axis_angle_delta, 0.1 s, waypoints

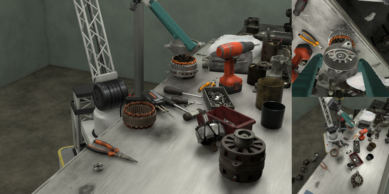R 258 315 177, 3 66 -75, -100 5 1, 135. Camera 1947 -485 715, -86 31 -41, 34 94 0

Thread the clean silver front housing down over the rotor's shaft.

position: 0.0 0.0 -0.7; rotation: 0.96 0.12 -0.24 0.1; gripper: 12.1
